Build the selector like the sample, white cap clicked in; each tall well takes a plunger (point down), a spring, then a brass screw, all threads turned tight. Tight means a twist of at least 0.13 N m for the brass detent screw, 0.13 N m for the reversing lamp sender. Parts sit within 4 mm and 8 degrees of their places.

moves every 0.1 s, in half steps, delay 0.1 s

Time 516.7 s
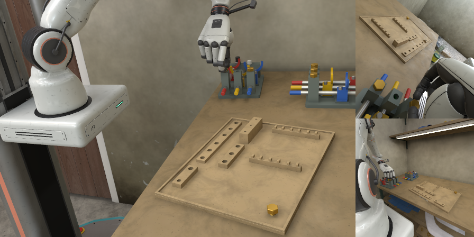C525 R530605573500600500482500402008t524544655i525585657m509563590r486560580l468559573e456494552

R497496497500408500500t500494500i499507499m500500502r500499502l501499502
R498496496499408498500t500494500i499508499m500499508r500500505
R498496496501410497500i499505500m500499508r500499505l501497505
R499496498502410499500t500501500m500500509r500496506l502496505
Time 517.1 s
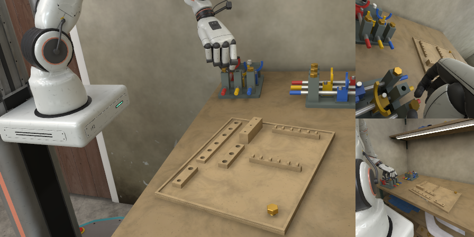C525 R530606572500600500549501413018t524538655i524592656m509562596r486559585l469558576e443481545

R499496498500410500500t500504500m500500508r500497505l501497505
R499498498501408497500r500498505l501498504
R499498498501408497500l501500503
R497498499502408499500m499500502r500500503l501500502
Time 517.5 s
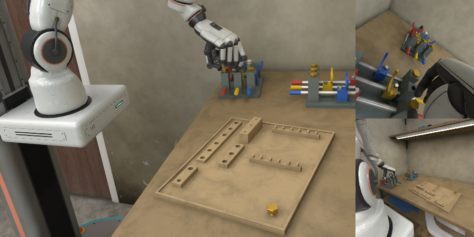C525 R531605572500600499594500465015t524541655i524592657m509562604r486556591l470554582e434472535

R498498501504416498500r500501502l500501502
R499496498504448498500r500501502
Rl500501502
hold
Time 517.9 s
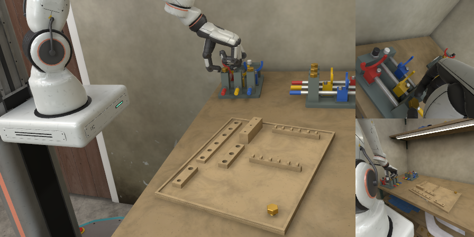C525 R531605572500600500600500505014t524542655i524592657m508562605r486557593l470555584e432470529

hold
Rt500504500i501495500
hold
R497498499500502500500t500504500i500494500
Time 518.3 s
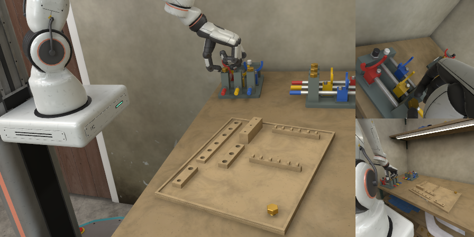C525 R531605572500600500600500505010t524544655i525589657m508561605r486557594l470555585e432470529

Rt500498500i500494500
R499498498500502500500i500494500
R499498498500508500500i501494499
R497498499500540500500t501504498i501495497
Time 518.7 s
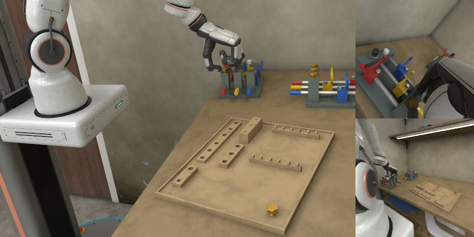C525 R531605572500600500600500501009t524543655i525584658m508561605r486557594l470555585e432470529

R497498497500574500500t502514495i503487493m500500497r500501497l500501497
R496498500499588498500t503523490i504480488m501500495r500500496l501500496
R497498499497590499500t503524489i504478487r500500496l501501496
R498498501498592501500t503525488i504477486m500500495r500500496l501501496
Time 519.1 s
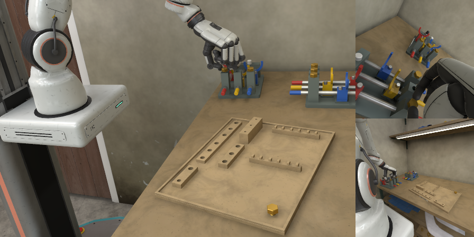C525 R530605572501600501582500443005t525545654i527582657m509561601r486557590l470556581e436474538

R499498503498590501500m500500496r500500496
R501500502498588501500t502525488m500500496r500501496l501501497
R501500502500588500500i505477485m500500496r500501496l500501497
R503500503500590500500m500500496r499501496l500501497
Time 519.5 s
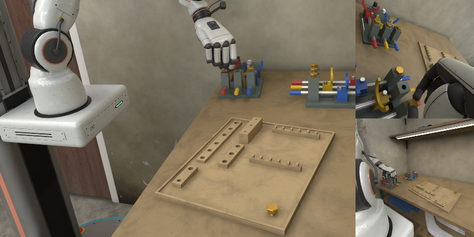C525 R529605572501600500528500404004t525546654i525582657m509562595r486558585l470558577e447484548

R503500503501592502500m500500496r499501496l500501497
R505500502501590502500m500501496r499501497l500501497
R504500500501584502500
R504500500503550501500i505476484m500502498r500502498l500501498
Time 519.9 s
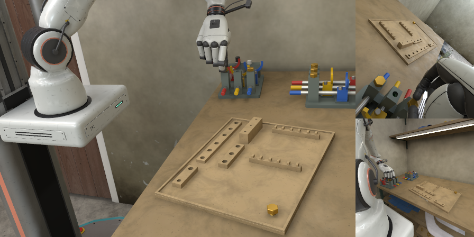C525 R529605573500600500461500408004t525547654i525582658m509562590r486558581l469559573e459498552

R505500497502516499500
R505500497502502499500
hold
Rt502518492i504481489r500501499
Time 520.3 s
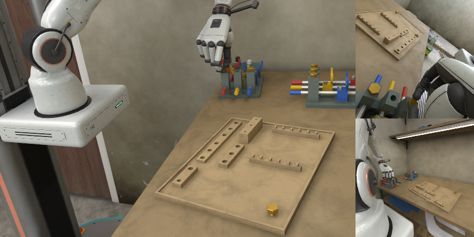C525 R529605573500600500454500411005t525547654i526583658m509564589r486560580l469560572e461499552

Rt500506498i501493497r500501500
R505500496500492500500t500499500i498501500r500499500
R504502494500460500500t502498500i494502501r500499500
R500502496500426500500t502497500i498503500
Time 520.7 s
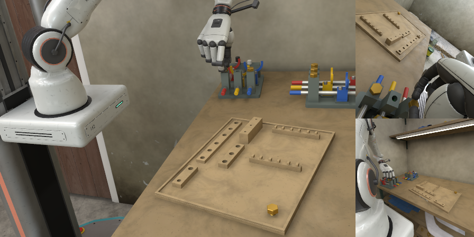C525 R530605573500600500466500406007t524546654i527584658m509564589r486560580l469560572e459497552

R498500496500412500500t501497500i499503500
R498498496500408500500t500494501i498507499m500499502r500500502l500499502
R498496496500408500500t499494501i498507499m500499508r500499505l501496504
R498496496499408498500t499495500m500497510l500498506
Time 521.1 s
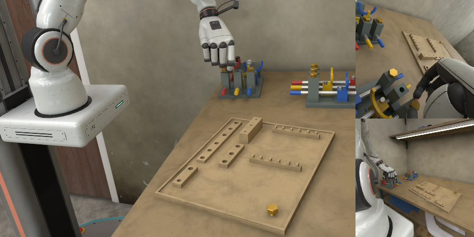C525 R530606572499600501533501406016t525540655i525591657m509563592r486559582l469558574e447484548

R499496498501408497500t500499499i500501499m500499510r500498509l501497506
R499496498501410497500t500503500m500500508l501499507
R499496498501410497500t500504500i500499500r500499506l501499506
R498498501502408499500
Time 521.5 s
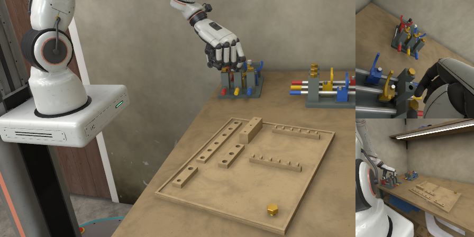C525 R531605572500600500586500449015t524540655i525592656m509562604r486557591l470555582e436474538

R498498501502408499500r499500503l500500502
R499498498502416499500m499500501
R497496499502448499500
R497496499504482498500
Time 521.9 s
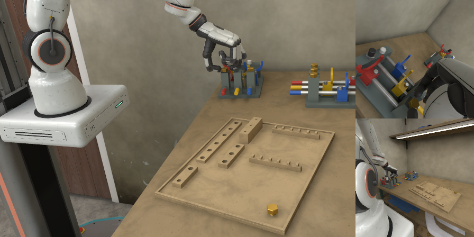C525 R531605572500600499600500504013t524542655i524592657m509562605r486557594l469555584e432470529

hold
R498498496502500499500
hold
Rt500502500i500497500
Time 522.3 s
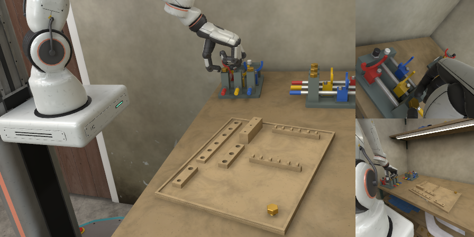C525 R531605572500600500600500505013t524542655i524592657m508562605r486557594l469555584e432470529

Rt500504500i501495500
R499498498500502500500t500504500i501495500
Rt500503500i501494500
Rt500498500i500495500
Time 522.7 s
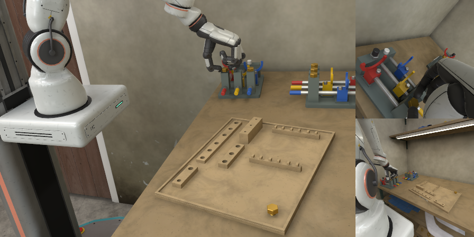C525 R531605572500600500600500504008t524545655i526587657m508562605r486557594l469555584e432470529

R499498498500502500500i500495500
R499498498500508500500t500503498i500496498
R499498498500540500500t501514495i502488493m500500497r500501497l501501497
R497498497500574500500t502522490i504480487m501500495r500500496l501501496
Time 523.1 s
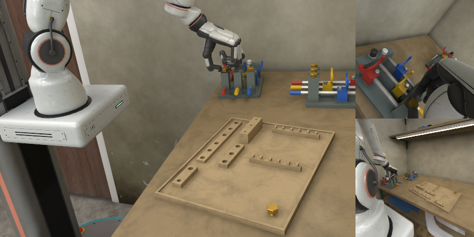C525 R531605572500600501599500490005t524545654i526583656m508561604r486557593l469556584e432471530

R497496499499586498500t503524489i504479487r500500496
R500496500497590499500t503524489i505477487m500500495r500500496l501501496
R501496502498592501500m500500496r500501496
R501498502498590501500t503525488m500500496r500501496l501501497
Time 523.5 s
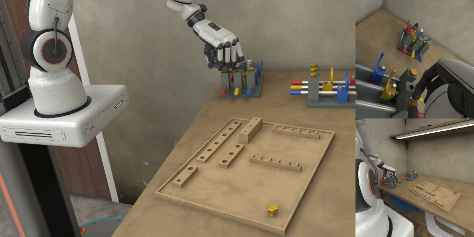C525 R530605572501600501571500430004t524546655i526582657m509562598r486557587l470557579e438476541

R501500502498590501500t504525487m500500496r500501496l500501497
R501500502498590501500m500500496r500501496l500501497
R503500501501590502500m500500496r500501496l500501497
R503500501501590502500m500501496r500501496l500501497
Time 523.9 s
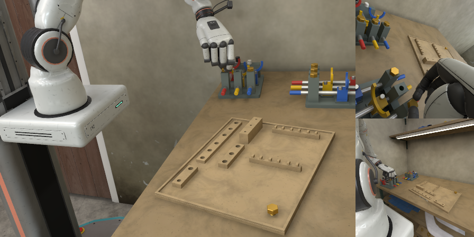C525 R529605572501600500510500400004t524546655i525582657m509562593r486559583l469558575e450488550

R504500500500588500500
R505500502502584499500m500502498r499502498
R506500499503554501500
hold
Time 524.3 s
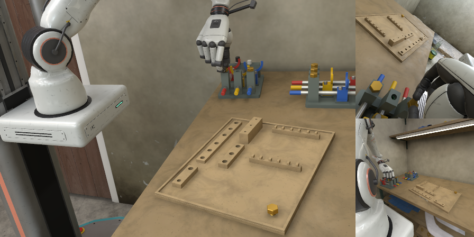C525 R529605573500600500455500411005t524547654i525583657m509564589r486560580l469559573e461499552

hold
hold
Rt502513494i502488493
R505500497502492499500t499500500i500499500
R506500495500460500500t500499500i500501500
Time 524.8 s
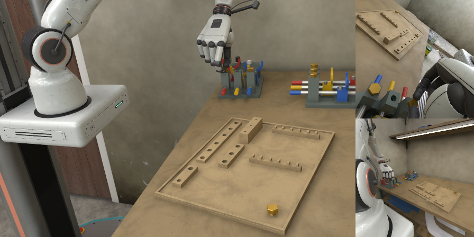C525 R529605573500600500455500411005t523547654i525583657m509564589r485560580l469559573e461499552

R504500494500426500500t501497500i500501500
R500500496500410500500t501497500i500502499
R498498496500406500500t500497500i500502500
R498496496499408498500t500494501i499508499m500499506r500500504l501498503
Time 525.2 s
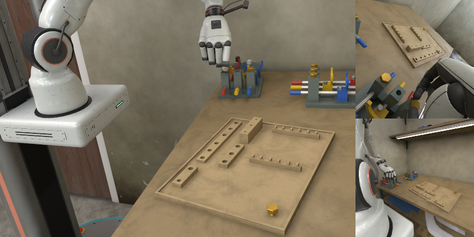C525 R530606572499600500508501400010t524543654i525585657m509564589r485560580l469559573e450487550

R498496496501408497500i499507500m500499508r500498505l500498504
R498496496502410499500t500496500i499504499m500500508r501496506l501497508
R499496498502408499500t500501500m500500508r500498507
R499498498501408497500t500503500m499499507r500499506l501500504
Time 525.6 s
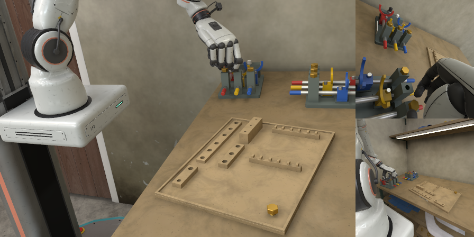C525 R531606572499600500570501428018t524538655i524592657m509563598r486557586l469556579e438476540

R499498498501408497500t500504500m499499506r500501505l501500502
R497498499502410499500m500500503r500500503l500500503
R497496499502416499500m500500502r500500503
R499496498504448498500l500500502
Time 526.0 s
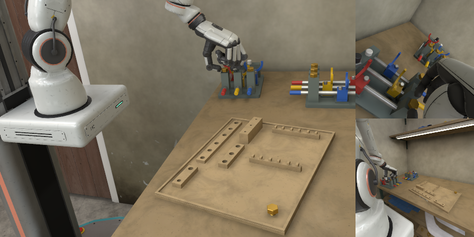C525 R531606572499600499599501490014t524541655i524592656m509562605r486557592l469556583e433471530

hold
hold
hold
Rt500502500i500497500
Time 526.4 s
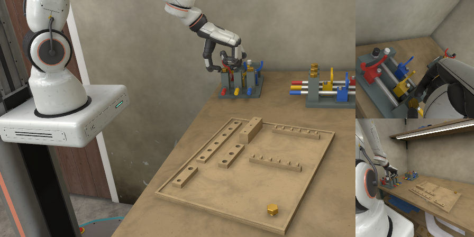C525 R531605572500600500600500505014t524542655i524592656m509562605r486557594l469556585e432470529

Rt500504500i500495500
R497498499500502500500
Rt500503500i500495500
R500498500500502500500t501498500i501495500
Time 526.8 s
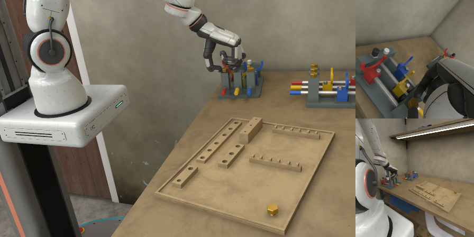C525 R531605572500600500600500504009t524545655i525588657m509562605r486557594l469556585e432470529

R500498500500508500500i501495500
R497498499500540500500i501494500
R497498497499572498500t500501499i500499499
R497498499499586498500t500511496i501492495m500500498r500500498l501500498
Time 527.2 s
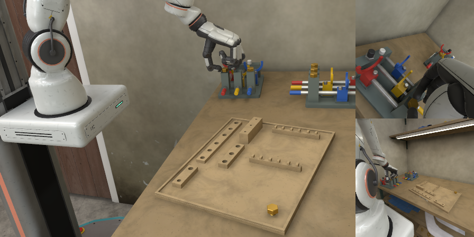C525 R531605572500600501598500482009t525543655i526584658m509562605r486557594l469556585e433471533

R497498499498590501500t502520492i503484490m500499495r500500496l501501496
R496498500498592501500t503526488i504478487r500500496
R498500501498590501500m500500495r500500496l501501496
R501500502498588501500t503526488i504477487m500500495r500500496l501501497
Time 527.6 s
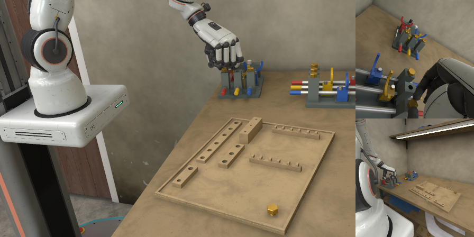C525 R530605572501600501564500424005t525545655i527582656m509561601r486557590l470557581e441479543

R502500504498588501500t503526487r500501496l501501497
R502502504499590503500m500500496r500501496l500501497
R503502503501590502500m500500496r500501496l500500497
R504502500501588502500i505477485m500500496r500501496l500501497
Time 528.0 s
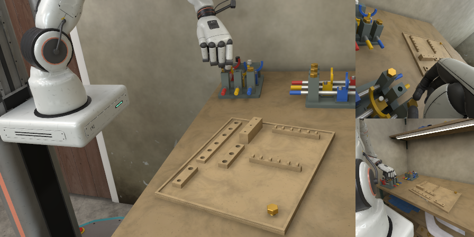C525 R529605573501600500501500400004t525547655i525583657m509561595r486558585l470558577e453491551

R504502500501582502500m500501496r499501496l500501497
R506502499503552501500
R505502497502518499500i505476485m500502498r499502498l500501498
hold
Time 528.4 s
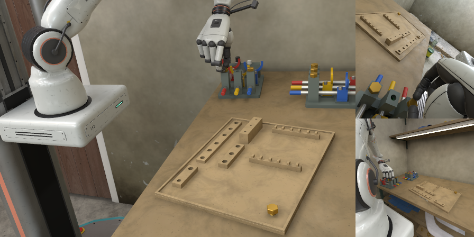C525 R529605573500600500454500411004t525547655i525583657m509562590r486559580l469559573e461499552

hold
Rt502518491i504481489
R507502497502490499500t500506498i501493497
R506502495500458500500t500499500i499500500r500499500
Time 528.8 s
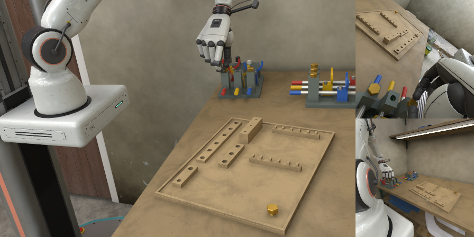C525 R529605573500600500455500411004t524548654i529583657m509563590r485560580l469560572e460499552

R504502494501426502500i497502500
R502502495500412500500t502497500i499502500
R498500496500408500500t501497500i499503500
R498498496500408500500t500495500i498507499m500499503r500500502l500499502
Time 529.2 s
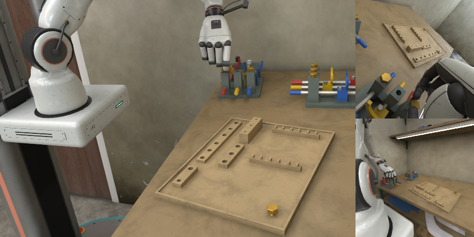C525 R530606572500600500508500400009t525544655i526585658m509563590r486559580l469560572e450487550

R498496496499410498500t499494500m500499508r500499506l501497504
R498496496501410497500t498495500m500499508r500499505l501497508
R499496498502408499500m500500509r500499509l501499504
R499498498502410499500t499502500m500500508l500500502
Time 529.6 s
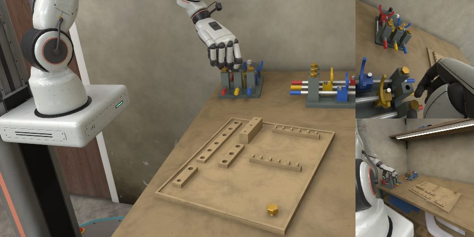C525 R531606572499600500570501429018t524538655i524592657m509562598r486558585l469557578e438476540

R499498498501410497500t500504500r500499506l500500502
R497498499502410499500r500500503
R497496499502414499500m500500502r500500503l500500502
R499496498504448498500m500500501l501500502
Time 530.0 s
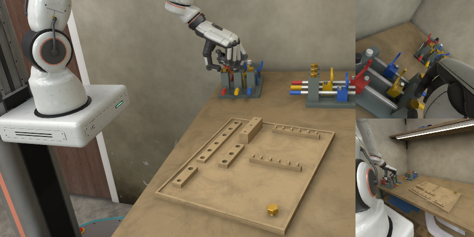C525 R531606572499600499599501490014t524541655i524592657m509562604r486557593l469557581e433471530

Rr500500501l501500502
Rl501500502
Rl500499502
Rt500502500i500497500
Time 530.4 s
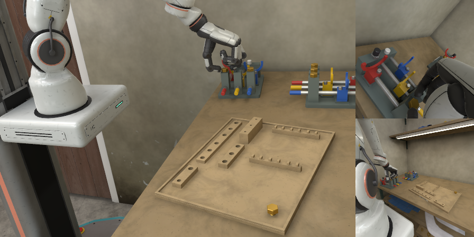C525 R531605572500600500600500505014t524542655i524592657m509562605r486557594l470556583e432470529

Rt500504500i501495500
Rt500504500i501495500l501500501
R497498499500502500500t500503500i501494500
Rt500498500i500495500
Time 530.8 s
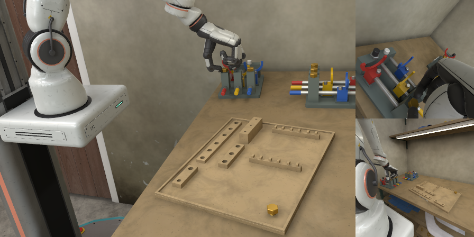C525 R531605572500600500600500504008t524545655i525587657m509562605r486557594l470556585e432470529

R499498498500502500500i500494500
R499498498500508500500t501503498i501496497r500500499l500500499
R497500497500540500500t501513495i502488493m500500496r500500496l500500497
R497498497499572498500t503521491i504482489l501500496
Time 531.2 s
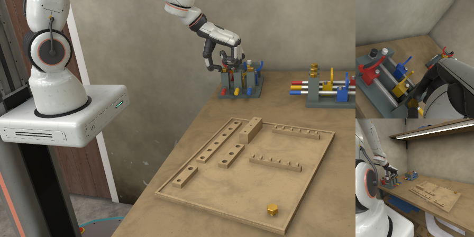C525 R531605572500600501600500490006t524546654i526583656m509562604r486557593l470556584e433471530

R497498499499588498500t503523489i505479487m500500495r500500496l501501496
R500498500499590498500i504479487m500500495r500500496l501501496
R498498501498590501500t502525489i505478487r500500496
R501498502498590501500m500500496r500501496l500501497
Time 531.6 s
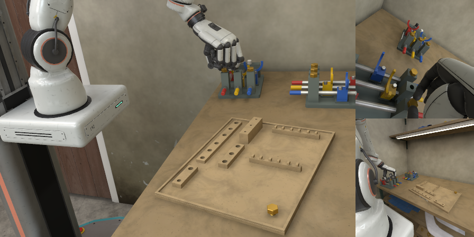C525 R530605572501600501571500430005t525546654i526582656m509562598r486557587l470557578e438476541

R501498502498590501500t502525488m500500496r500501496l500501497
R503500501500590500500
R503500501501588502500i505477486m500500496r500501496l500501497
R504500500501590502500
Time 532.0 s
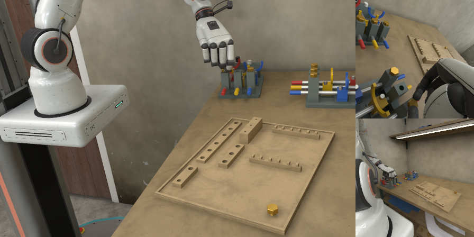C525 R529605572501600500511500401004t525547654i525582657m509562593r486558583l470558575e450488550

R505500502501592502500i505477485m500501497r499501497l500501497
R506500499500582500500
R505500497502550499500m500502498r499502498
R505500497503516501500
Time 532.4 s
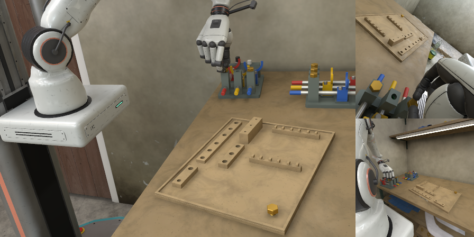C525 R529605573500600499455500411004t524547654i525583657m509563590r486559580l469559572e460499552

hold
hold
Rt502518491i504481489r500501500
R506500495502492499500t500506498i501493497
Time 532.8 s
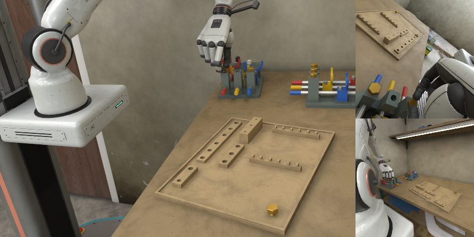C525 R529605573500600500454500411005t524547654i526583658m509564589r486560579l469559572e461499552

R506500495502462499500t500499500i499500500r500499500
R506500493500430500500t501498500i499501500r500499500
R502500495500416500500i500502500
R498500496499414498500t501498500i500503500
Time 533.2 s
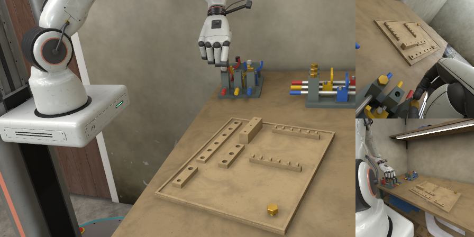C525 R530606572499600501497501400009t525545655i525585658m509564589r486559580l469559572e453491551

R498498496499416498500t500495500i499507499m500499503r500500502l500499502
R497498497499416498500t499494500i499507499m500499508r500497504
R498496496501416497500m500497511r500498508l501497507
R498496496502416499500t499498500i500501500m500499510r500499506l501498505
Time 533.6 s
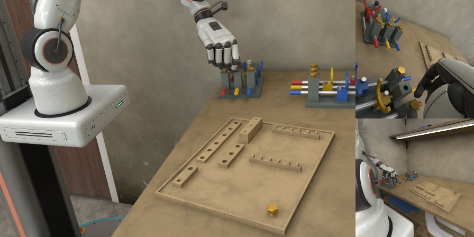C525 R530606572500600500558500418017t524538655i524592657m509562597r486557584l469557575e442480544

R499496498502416499500t500502500m500500507r500500504l502497505
R499498498501416497500t500504500m500501505r500500503l501498504
R499498498501414497500r500500503
R497496499502418499500r500500503
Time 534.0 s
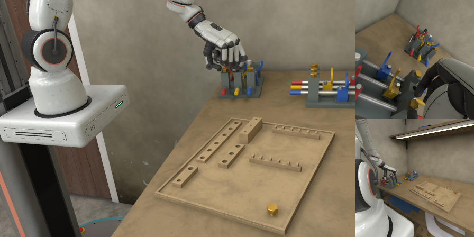C525 R531606572500600499596500470015t524541655i525592657m509562605r486557590l470554582e434472534

R497496499502432499500r500500503l500501502
R500496500504446498500r500500503
R500498500504454500500l500501502
R501496497503466501500
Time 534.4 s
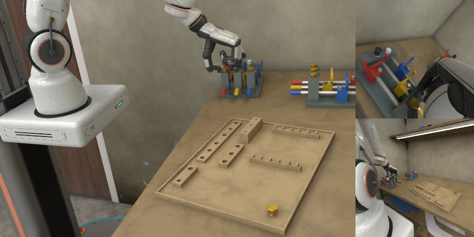C525 R531606572500600500599500515014t524542655i525592657m509562605r486557593l470555584e432470528

R501496497502484499500
hold
hold
R501496497
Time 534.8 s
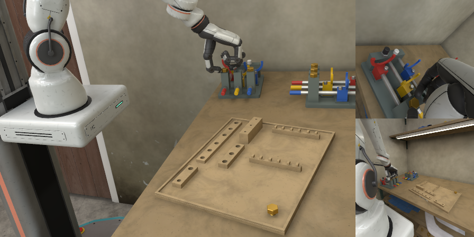C525 R531606572500600500597500522014t524542655i525592657m509562605r486557594l469555584e433470527

hold
hold
R497498499500494500500t500504500i500494500
R497498499500488500500
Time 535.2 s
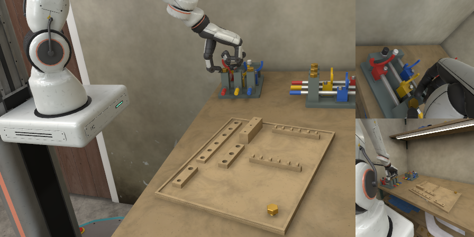C525 R531606572500600500597500524013t524543655i525591657m509562605r486557594l469555584e433470527

R497498499500486500500t500504500i501494500
R497500499500486500500t500503500i501494500
R500498500502490499500t500498500i501494500
Rt501503498i501494497m499500499r500500499l501500499
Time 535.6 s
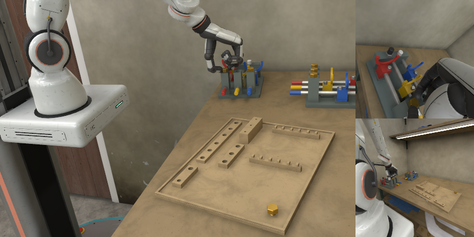C525 R531605572501600500594499533007t524545655i525584658m509562605r486557594l469555584e433470526

R499498498t502514493i503487491m500500496r500500496l501501497
R499498498t502523488i504480486m500499495l501501496
R499496498500504500500t503523489i504479487m500500495r500500496l501501496
R497496499500508500500t504525488i503477487m500500496r500500496l501501496
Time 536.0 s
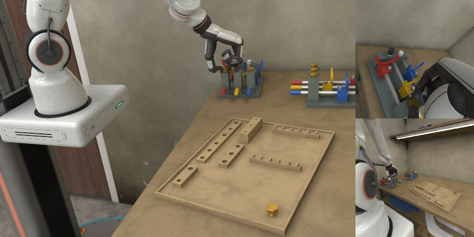C525 R532606572500600500595500532004t524547654i529582656m509562600r486557590l470556580e433470526

R497496499500512500500m500500496r500500496
R499496498500516500500m500500496r500501496l500501497
R498498496500526500500m500500496r500501496l500501497
R498498496499538498500m500500496r500501496l500501497
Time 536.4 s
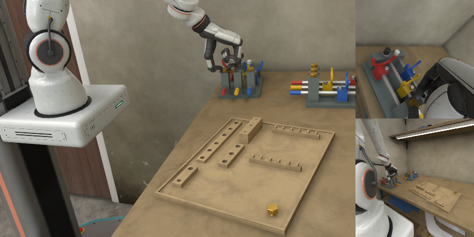C525 R531606572500600501598500519005t524546654i525582657m509562595r486558585l470558576e433470527

R498496496499544498500m500500496r499501496l500501497
R499496498499552498500
R499498498500568500500m500501497r499502498l500501498
R499496498500580500500
